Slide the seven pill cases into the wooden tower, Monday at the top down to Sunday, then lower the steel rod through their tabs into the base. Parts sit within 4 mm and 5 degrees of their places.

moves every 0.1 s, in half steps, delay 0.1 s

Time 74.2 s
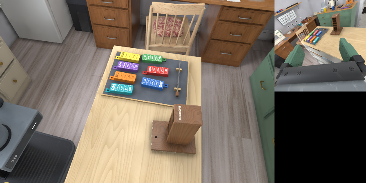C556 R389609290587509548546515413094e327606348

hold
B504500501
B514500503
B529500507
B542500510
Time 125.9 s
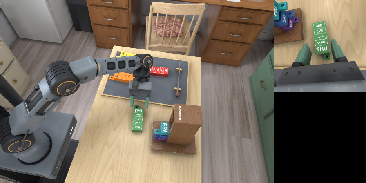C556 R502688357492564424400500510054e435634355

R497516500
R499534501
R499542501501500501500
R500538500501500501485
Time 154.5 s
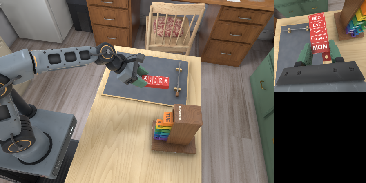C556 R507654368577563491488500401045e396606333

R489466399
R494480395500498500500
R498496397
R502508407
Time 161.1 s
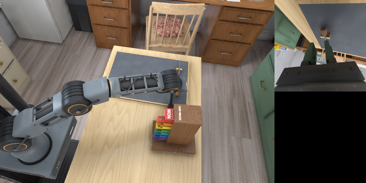C556 R549685382539582542408534519024e448644341

hold
hold
R498514504
R495530507
R497542506
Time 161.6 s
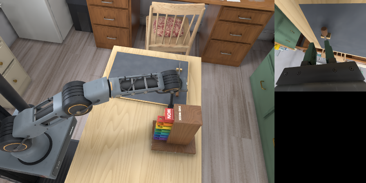C556 R549686382539581543408534519024e448644341

R499542501
R500532500
R500514500
hold
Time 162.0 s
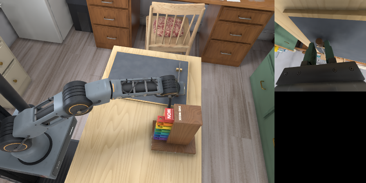C556 R549694383539581543408534519024e448644341

hold
R500500500500500500476
hold
hold
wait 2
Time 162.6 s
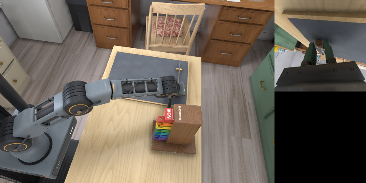C556 R549695383539581543408534519019e448645342

hold
hold
hold
R494472497499500501500
R486444494496498501500
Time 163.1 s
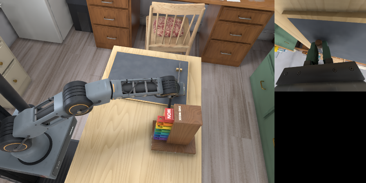C556 R549695383539582543408534519015e448645342

R461428481486494505500
R436430471477490510500
R424426464470486511500
R426424460467484511500
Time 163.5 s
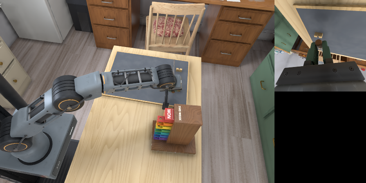C556 R539680379533588534406532510015e442636340

R430424458466484510500
R435424459464484508500
R443424458464484505500
R450426456466484504500
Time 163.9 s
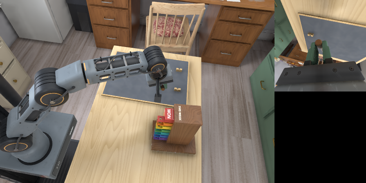C556 R525664370525596514404526492015e433625339

R454426455466482504500
R458426457464482502500
R465426456465482500500
R471426456465482497500
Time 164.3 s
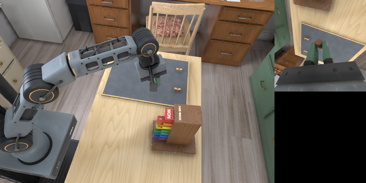C556 R515648361523597493406521473015e426620339

R477428456466482496500
R481430458468482494500
R486430458466480493500
R492432459468480491500
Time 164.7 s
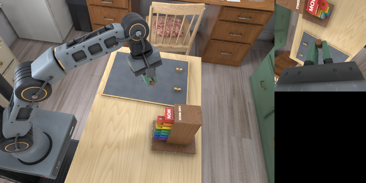C556 R510633351529592473411515457015e422617339

R496434457469482490500
R501436456468482489500
R506438459469480487500
R510440461471480486500
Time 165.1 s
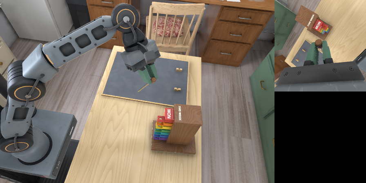C556 R510619342540581458420509441015e418615338

R515442457471480483500
R519444458471478483500
R523446460474478483500
R525446462475478482500
